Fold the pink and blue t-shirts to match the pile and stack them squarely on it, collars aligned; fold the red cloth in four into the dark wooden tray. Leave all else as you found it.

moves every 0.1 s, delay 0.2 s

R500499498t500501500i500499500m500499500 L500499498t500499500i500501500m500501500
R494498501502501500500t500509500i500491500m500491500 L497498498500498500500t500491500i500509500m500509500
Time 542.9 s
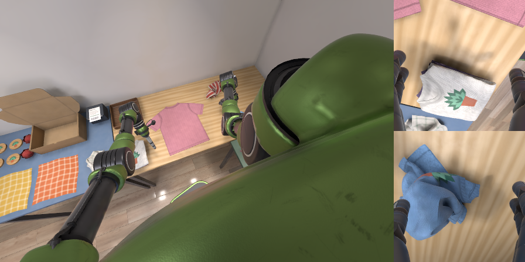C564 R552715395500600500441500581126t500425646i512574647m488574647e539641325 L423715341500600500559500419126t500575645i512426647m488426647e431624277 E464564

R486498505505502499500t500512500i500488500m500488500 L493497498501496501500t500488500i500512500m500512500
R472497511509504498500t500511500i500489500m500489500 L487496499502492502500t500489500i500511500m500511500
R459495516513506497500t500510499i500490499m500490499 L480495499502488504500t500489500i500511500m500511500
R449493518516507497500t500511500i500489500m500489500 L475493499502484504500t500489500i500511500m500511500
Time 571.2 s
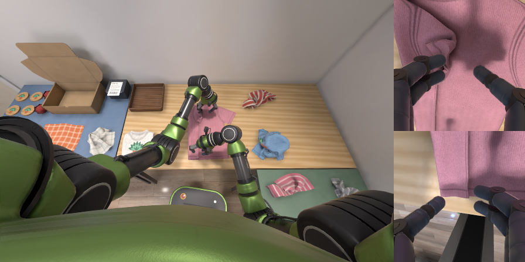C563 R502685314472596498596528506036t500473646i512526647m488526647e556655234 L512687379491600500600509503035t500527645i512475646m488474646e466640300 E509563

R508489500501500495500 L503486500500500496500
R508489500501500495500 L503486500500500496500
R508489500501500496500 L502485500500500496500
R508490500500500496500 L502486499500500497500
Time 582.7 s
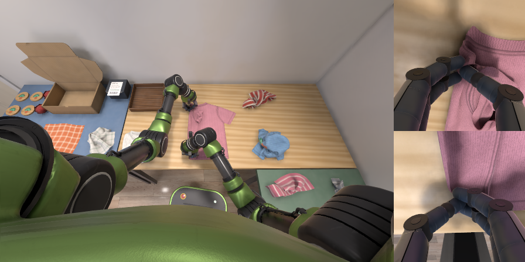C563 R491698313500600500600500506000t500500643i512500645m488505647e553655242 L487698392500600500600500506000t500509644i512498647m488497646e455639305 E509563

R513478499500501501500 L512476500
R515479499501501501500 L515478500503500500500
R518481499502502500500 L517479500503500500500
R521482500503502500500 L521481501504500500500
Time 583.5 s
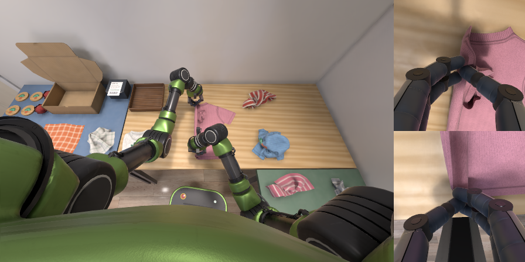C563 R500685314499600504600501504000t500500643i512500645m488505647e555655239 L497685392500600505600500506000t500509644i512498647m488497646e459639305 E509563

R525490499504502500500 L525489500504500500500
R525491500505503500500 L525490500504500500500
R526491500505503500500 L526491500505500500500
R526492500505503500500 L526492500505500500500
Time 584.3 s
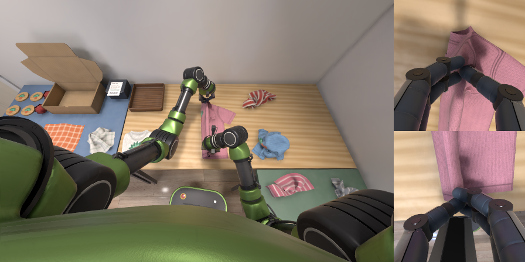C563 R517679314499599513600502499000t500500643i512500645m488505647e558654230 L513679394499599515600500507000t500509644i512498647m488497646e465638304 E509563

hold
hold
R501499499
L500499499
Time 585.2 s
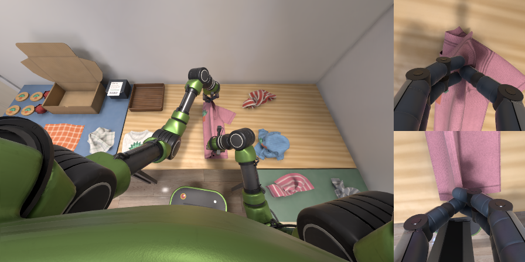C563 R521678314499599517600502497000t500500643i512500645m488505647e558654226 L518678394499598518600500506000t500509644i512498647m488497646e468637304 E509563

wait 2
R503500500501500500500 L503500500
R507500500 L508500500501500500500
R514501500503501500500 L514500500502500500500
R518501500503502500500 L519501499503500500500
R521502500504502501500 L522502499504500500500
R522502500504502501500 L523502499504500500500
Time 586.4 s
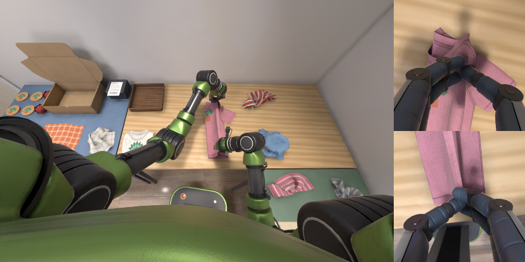C563 R531680315498597522600503495000t500500643i512500645m488505647e557653221 L528679394499597523600500507000t500509644i512498647m488497646e471636304 E509563

R521505500503502501500 L520505499504500500500
R521506500503502502500 L520506500504500500500
R520508500 L519508499504500500500
R520510500502501502500 L519510500504500500500
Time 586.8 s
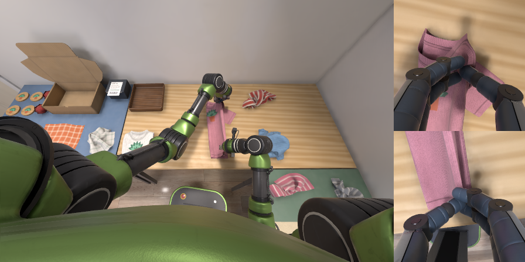C563 R538681316498597526600504493000t500500643i512500645m488505647e555653217 L534681395498596527600500506000t500508644i512498647m488497646e475635304 E509563

R519512500502501502500 L518511500504500500500
R520512500502501503500 L519511500505500500500
R519512500502501503500 L518511499505500500500
R520512500502501503500 L518511499505500500500
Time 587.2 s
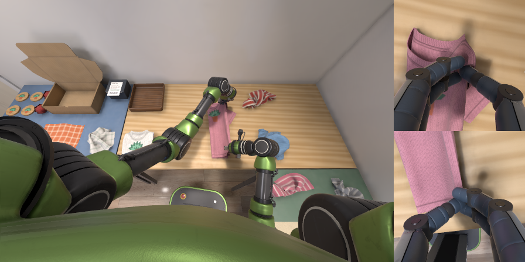C563 R545684316495596528599507492000t500500643i512500645m488505647e552652216 L541685395498595531600500506000t500508644i512498647m488497646e477634303 E509563

R520511500502501503500 L519511500504500500500
R520511500502502503500 L519511500504500500500
R520510501503502504500 L519510500504500500500
R520511500502502504500 L519510499504500500500
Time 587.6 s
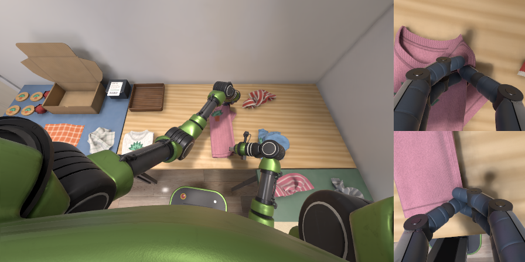C563 R551688316492595530599512491000t500500643i512500645m488505647e550652216 L547688396498593536600500506000t500508644i512498646m488497646e481633303 E509563

R520510500502501504500 L519509500504500500500
R520510500502501504500 L519509500
R517508500502501504500 L516508500503500500500
R513507500 L512506500
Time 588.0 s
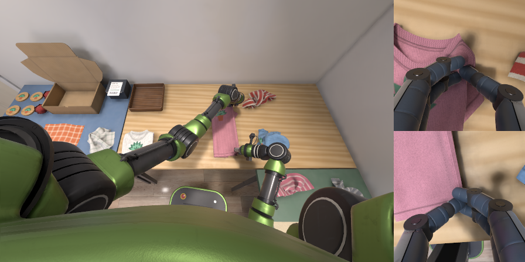C563 R558692317488594533598517489000t500500643i512500645m488505647e547652218 L553692396497592540600500506000t500508644i512498646m488497646e484630304 E509563

Rt500525483 L507504499
R503501499501500500500
hold
hold
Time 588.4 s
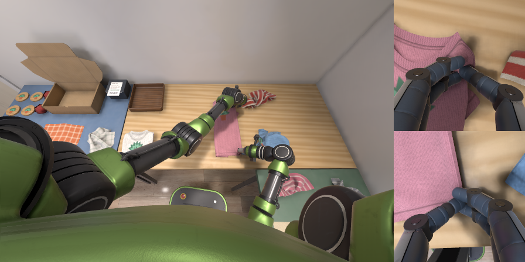C563 R562694317485593534597520489000t500500643i512500645m488505647e546653220 L557694396497591542600500507000t500508644i512498646m488497646e488627305 E509563

hold
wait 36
R502498499 L501497499501500500500
R504496499 L503495499502501500500
R508494499 L507494499503501500500
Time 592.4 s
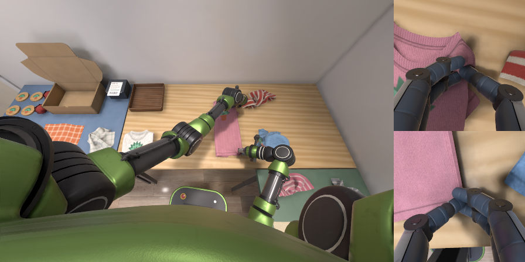C563 R562694317485593535597520489000t500500643i512500645m488505647e546653220 L558694396497591542600500506000t500508644i512498646m488497646e488627305 E509563

R510494498501501501500 L509494499504501500500
R511496498 L511496500504500500500
R512499498 L511498500505500500500
R512503499501500500500 L512502499504500500500
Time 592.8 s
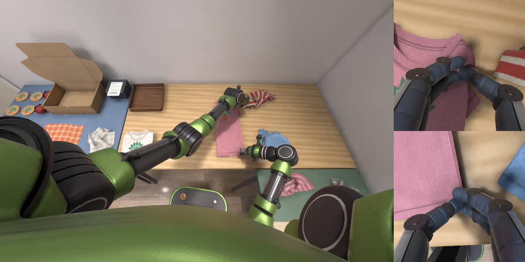C563 R564693317485592535597520489000t500500643i512500645m488505647e546653221 L560693396498590544600500506000t500508644i512499646m488497646e489627305 E509563

R511506499501500500500 L511505499504500500500
R509507499501500500500 L509507499504500500500
R507507499501500500500 L507507500
L504505499
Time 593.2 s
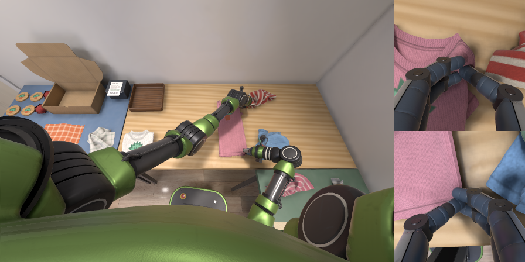C563 R568694317484592536597521489000t500500643i512500645m488505647e546653223 L564694396497588548600500506000t500508644i512499646m488497646e491625305 E509563

R502503499
hold
hold
R499499499
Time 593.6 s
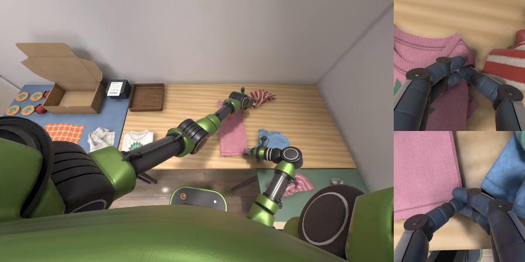C563 R570695317484592537597521489000t500500643i512500645m488505647e546653224 L565695397497587550600500506000t500508644i512499646m488497646e493623306 E509563

hold
hold
hold
R498499499
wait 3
R496495499 L496496499
R493490499500500499500 L493491499499500500500
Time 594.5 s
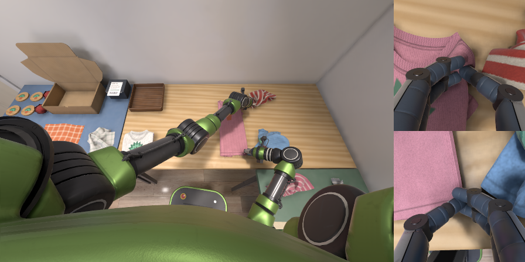C563 R570695317484592537597521489000t500500643i512500645m488505647e546653224 L566695396497587550600500506000t500508644i512499646m488497646e494623306 E509563

R488484499499499498500 L488485499497500500500
R484479498499499497500 L484479499496500500500
R481476498499499497500 L481477499495500499500
R479475498499499497500 L480476499495499499500
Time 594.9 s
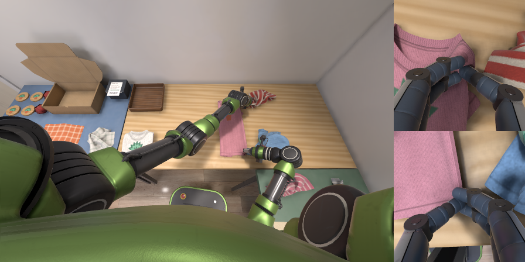C563 R568692317485592536597520489000t500500643i512500645m488505647e545653223 L563693396497587548600500506000t500508644i512499646m488497646e492625305 E509563

R479475499499499497500 L479477499495499500500
R478476499499499496500 L479477499495499500500
R478477498499499496500 L479479499495500500500
R478477498499499497500 L479479499495500500500
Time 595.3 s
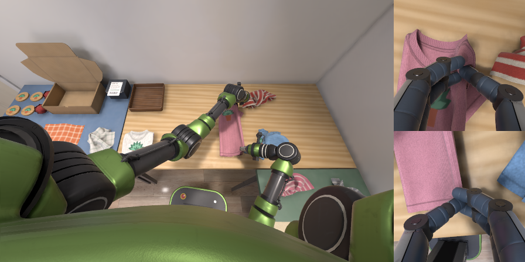C563 R562685316488593535598516490000t500500643i512500645m488505647e546653220 L558686396498590543600500506000t500508644i512499646m488497646e487629304 E509563

R478478498498499497500 L479479498495500500500
R477478498498499497500 L479480498495500500500
R476478498498498497500 L479480498495500500500
R476478498498498497500 L479480499496500500500
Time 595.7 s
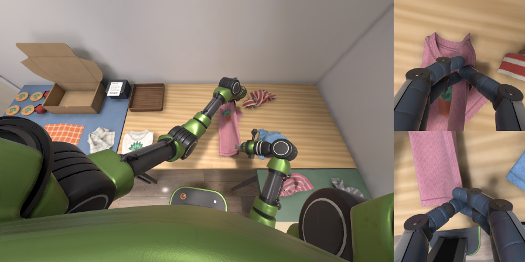C563 R555678316492594533599512491000t500500643i512500645m488505647e548653218 L551679396498592538600500506000t500508644i512499646m488497646e484631304 E509563

R476479498498498498500 L478481499496500500500
R476480498497498498500 L478482499496500500500
R475480498497498498500 L478482498496500500500
R475480498497498497500 L477482498496500500500
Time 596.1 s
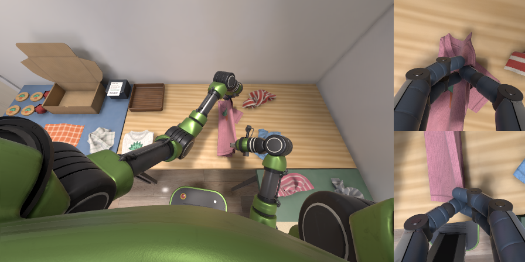C563 R548671315494595531599508492000t500500643i512500645m488505647e551653219 L545673395498594534600500506000t500508644i512498646m488497646e481632304 E509563

R474481498498498497500 L478483498495500500500
R474481498498498497500 L478484499495499500500
R477484498498498498500 L481486499
R482487498 L484489499497500500500
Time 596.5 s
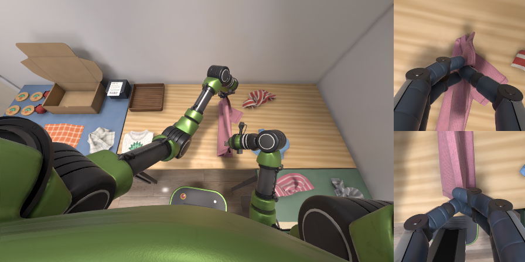C563 R540665315497596528600505494000t500500643i512500645m488505647e554654222 L538668395498596529600500506000t500508644i512498646m488497646e478633305 E509563

R489492498 L490493499
hold
L498498499
hold
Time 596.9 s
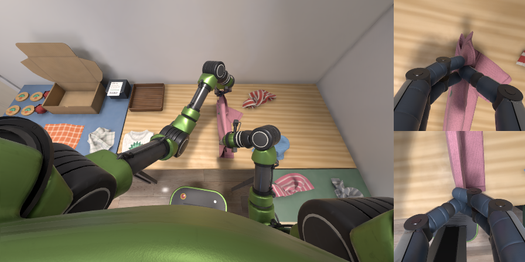C563 R535661315498596526600503496000t500500643i512500645m488505647e556654226 L533665394498596526600500506000t500508644i512498646m488497646e476633306 E509563

L499499499
hold
hold
hold
R500500500
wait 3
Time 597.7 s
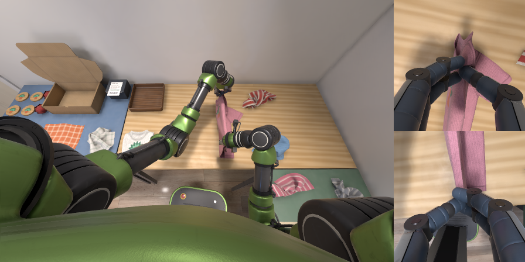C563 R534661315498596526600503496000t500500643i512500645m488505647e556654226 L533665395498597526600500506000t500508644i512498646m488497646e475633306 E509563

hold
hold
hold
hold
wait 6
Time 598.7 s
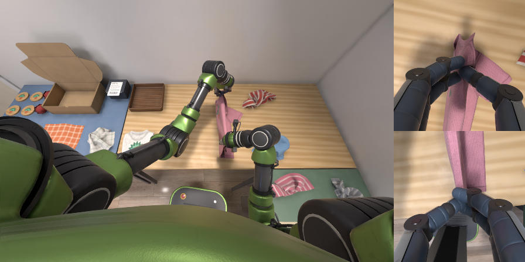C563 R534661315498596526600503496000t500500643i512500645m488505647e556654226 L533665395498597526600500506000t500508644i512498646m488497646e475633306 E509563

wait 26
R497499498500499499500 L496498499
R494498498499499499500 L493497499
R489496498 L488495498
R486495498499499500500 L484494498
R483494498499499500500 L481493498
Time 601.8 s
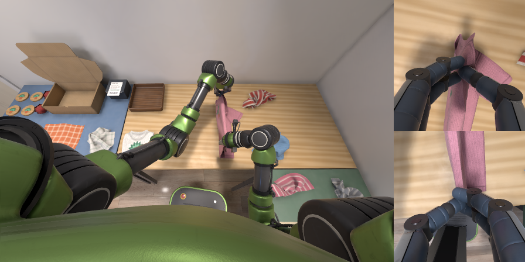C563 R534661315498597526600503496000t500500643i512500645m488505647e556654227 L532664394498597526600500506000t500507643i512498646m488497646e475633306 E509563

R483494498499499500500 L480493498
R482494498499498499500 L481494498
R483495498 L481493498
R483495498498498499500 L481493498
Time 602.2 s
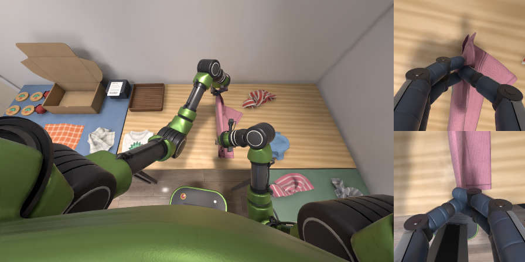C563 R529660314498597525600502497000t500500643i512500645m488505647e556654229 L527663394498596526600500506000t500507643i512498646m488497646e473635305 E509563

R483495498 L481493498
R486495498 L483494498500499500500
R489496498499499500500 L486495499
R493497499
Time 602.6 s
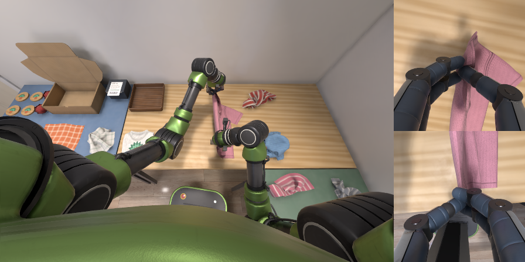C563 R524658314499597523600501499000t500500643i512500645m488505647e556655232 L521661394498596526600500506000t500507643i512498646m488497646e470636304 E509563

R496498499 L496498499
hold
hold
hold
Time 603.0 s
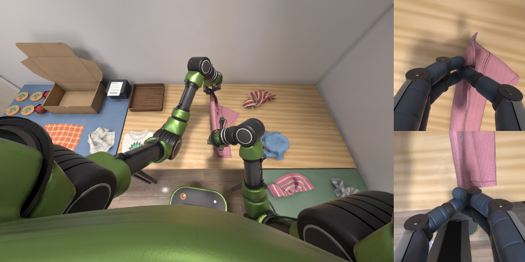C563 R521657314499597522600501500000t500500643i512500645m488505647e556655234 L518660394498596526600500507000t500507643i512498646m488497646e469637304 E509563

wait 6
Lt500475485
hold
hold
hold
hold
R504499499 L504499499
R509500499501501500500 L509499499
R516500500 L516500500
R522501500502502501500 L522500500501501500500
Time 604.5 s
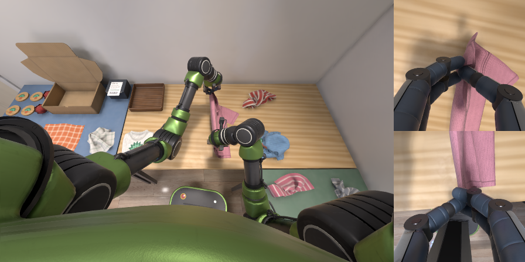C563 R521657314499598522600501500000t500500643i512500645m488505647e556655234 L518660394498597526600500507000t500507643i512498646m488497646e469637304 E509563

R525501501502502501500 L525501500502501500500
R526502500503503501500 L526502500
R525502500 L525503500503500500500
R525503500503503501500 L524504501
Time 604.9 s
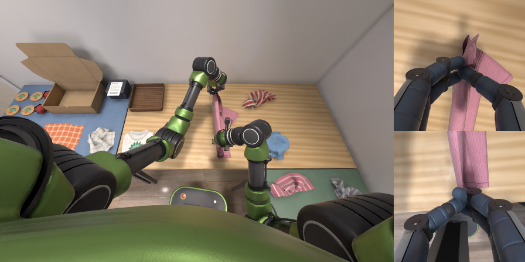C563 R527657314498597524600502498000t500500643i512500645m488505647e556655232 L524660394498596527600500506000t500507643i512498646m488497646e471635305 E509563

R524505501503502501500 L523506500503500500500
R524508500503502502500 L522508500503500500500
R523511500503502502500 L521510500503500499500
R523513500503503502500 L521512500503500499500
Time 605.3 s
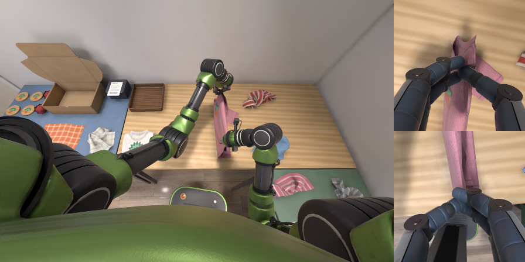C563 R536659315498596527600504496000t500500643i512500645m488505647e556654228 L532662394498596529600500506000t500507643i512498646m488497646e475634305 E509563

R522515500503503502500 L520513500503500500500
R521516500503503502500 L520514500503500500500
R521516500503502502500 L519514500503500500500
R520516500503502501500 L518514500503500500500
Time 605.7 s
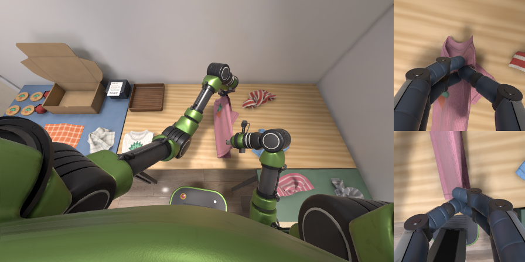C563 R543662315496595530600507493000t500500643i512500645m488505647e554654223 L539665395498595532600500506000t500507643i512498646m488497646e478633305 E509563

R520516500503501501500 L518514499504501500500
R519517500502501501500 L517515499504501500500
R519517500502501502500 L517516499504500500500
R519518500502501502500 L517516500504500500500
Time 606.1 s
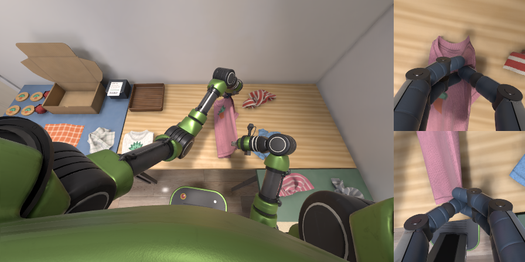C563 R550668316494594533599509491000t500500643i512500645m488505647e551653220 L545670395498594535600500506000t500507643i512498646m488497646e481632304 E509563

R518518500502501502500 L517516500504500500500
R518519500502501502500 L516516500504500500500
R517519500 L516516499504500499500
R517519499501501502500 L515517499504500499500
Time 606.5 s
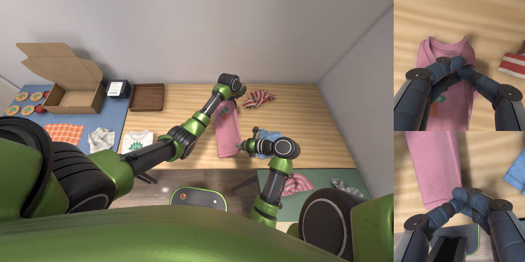C563 R556674316492593535599512491000t500500643i512500645m488505647e548653219 L551675396497592539600500506000t500507643i512498646m488497646e483631304 E509563

R517519499501501502500 L515517500
R517519500502501502500 L515517500503500500500
R517520500502501502500 L515517500503500500500
R516520500502501502500 L515518499504500500500
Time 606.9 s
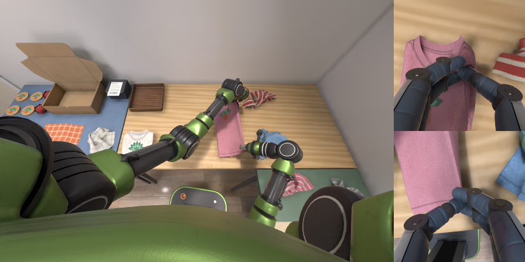C563 R562680316490593536598514490000t500500643i512500645m488505647e546653220 L556681396498591542600500506000t500507643i512498646m488497646e486630303 E509563

R516520500501501502500 L514518499504500500500
R515520500501501502500 L514518499504500500500
R515520500500500503500 L514518499504500500500
R515520500499500503500 L513519499
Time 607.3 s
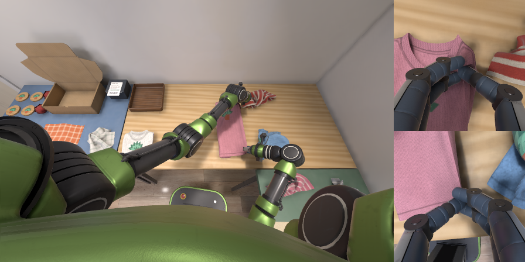C563 R567687317488592538598517489000t500500643i512500645m488505647e545653222 L561687396497589545600500506000t500507643i512498646m488497646e489627304 E509563

R513518500499499503500 L511516500503500500500
R510514500 L508513499
R505508500 L504507499502500500500
hold
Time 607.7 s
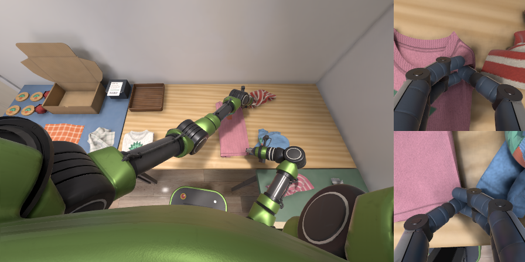C563 R572693317485591538597521489000t500500643i512500645m488505647e546654225 L566693396497588548600500506000t500507643i512498646m488497646e493623306 E509563

L499500499
hold
hold
hold
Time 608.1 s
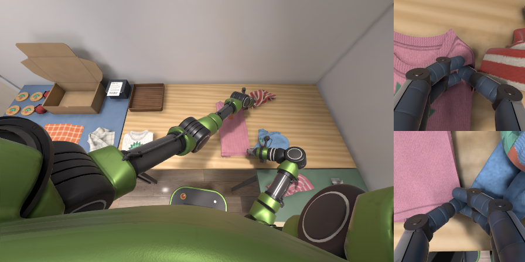C563 R574696317484591538597522490000t500500643i512500645m488505647e546654226 L567695396497587550600500506000t500507643i512498646m488497646e495621307 E509563

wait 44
Rm500476487 Li500523486
Rt500514490i500490493m500485491 Lt500484491i500513492m500512492
Rt500493499i500508499m500503497 Lt500502499i500495498m500495498
Rt500480502i500520501m500515500 Lt500515502i500485499m500484500
Rt500477503m500518502 Lt500518503i500482500m500481501
Ri500516502m500515502 Lt500517503i500481501m500483501
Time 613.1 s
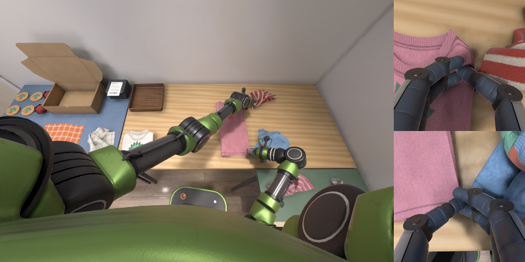C563 R574696317484591538597521490000t500499643i512502645m488504645e547654226 L567696396497587550600500506000t500506643i512497646m488495646e495621307 E509563

Ri500508501 Lt500507501i500490501m500492501
Rt500497500 Lt500501500m500498500
hold
Lt500497500i500502500m500502500
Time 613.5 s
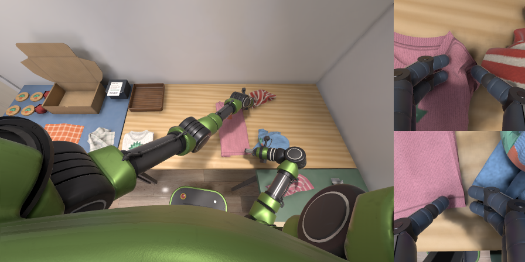C563 R574696317484591538597521490026t500477645i512520646m488521647e546654226 L567696396497587550600500506029t500524645i512478646m488478646e495621307 E509563

Lt500494498i500505499m500505499
Lt500492497i500507498m500506498
Lt500502500i500499500m500499500
Li500497501
R500499499 L499498499
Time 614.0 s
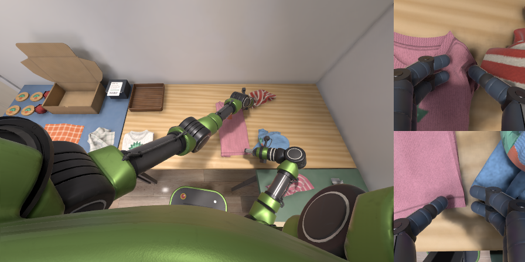C563 R574696317484591538597521490028t500477645i512521646m488522647e546654226 L567696396497587550600500506020t500519644i512481646m488481646e495621307 E509563

R501496499 L500495499t500502501
R502492499500501500500 L501491500
R502486500499501500500 L502486500
R502482500499502500500 L501481500499500499500
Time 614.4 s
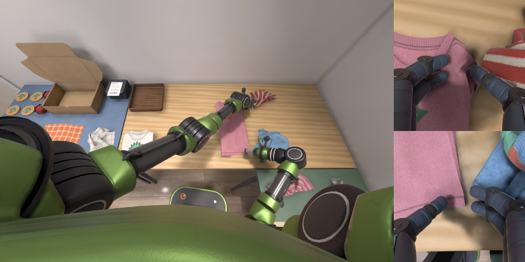C563 R574695317484591538597522490028t500477645i512521646m488522647e547654226 L567695396497587550600500506027t500523645i512479646m488479646e495621307 E509563

R501478500499503499500 L500478499498500499500
R500477500499504499500 L499476498497500499500
R499477501499505498500 L498476496496500500500
R499477501499505498500 L497477494496500500500
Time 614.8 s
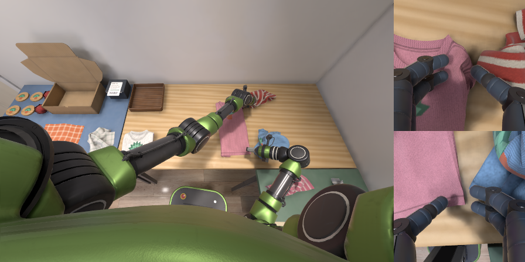C563 R575691317485592537597521488028t500477645i512521646m488522647e547654227 L568690397497587549600500506027t500523645i512478646m488479646e494622306 E509563

R498477501499505498500 L497477493496500500500
R498477502499505499500 L496477492496500500500
R498480502499504499500 L495480492
R498484502 L495484492497500500500
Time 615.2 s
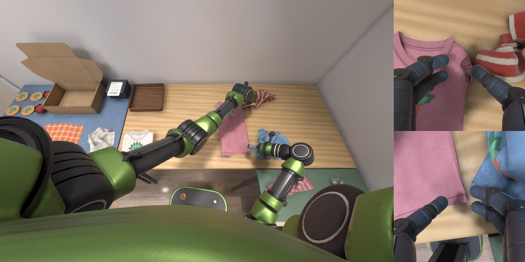C563 R575683318488592537597519482028t500477645i512521646m488522647e547654227 L567683395498589545600500506027t500523645i512478646m488479646e493624305 E509563

R499490501500502499500 L496490494
R499495500
hold
hold
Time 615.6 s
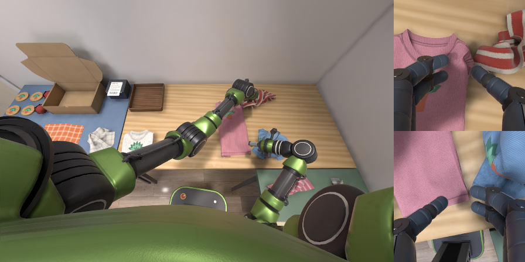C563 R575678318491593536596518478028t500477645i512521646m488522647e548654227 L566678393498591542600500506027t500523645i512478646m488479646e492625304 E509563

hold
R499497499 L499497500
R499492499e501493501 L499492499e500492501
R499484499e501484501 L499484499e500484501
R499475499e501477501 L499474499e500476500
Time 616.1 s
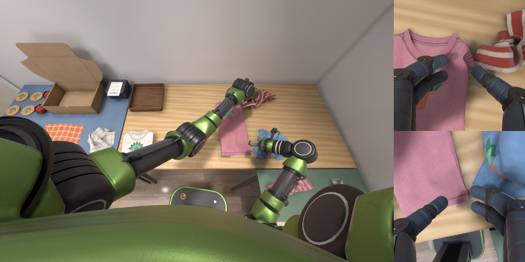C563 R575677318491593536596518478028t500477645i512521646m488522647e548654227 L566677393498591542600500506027t500523645i512478646m488479646e492626304 E509563

R499468499e502474503 L499467499e500473501
R499467499e502474503 L499467499e500473501
R499469499e502474502 L498469499e500473501
R499472499e501473501 L498472499e500473501
